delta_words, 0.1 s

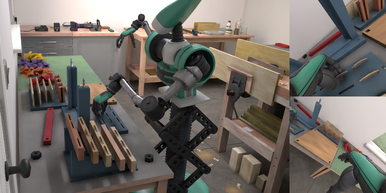R -100 436 2076, 0 100 0, -93 0 -36, 96, tips 15 -12 123, 21 106 124, 4 106 125, -13 107 122, -28 104 102. L -205 700 1513, 0 100 1, 93 0 38, 12, tips 15 -33 124, 23 -60 126, 6 -60 125, -10 -40 66, -21 -39 59. Base. Camera 737, 2 36 93, 100 -6 0

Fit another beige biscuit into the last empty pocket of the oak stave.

R right 0 L left 1 tipaway 0 close 3t500498500i500503500m500503500r500500500l500500500 B500500500
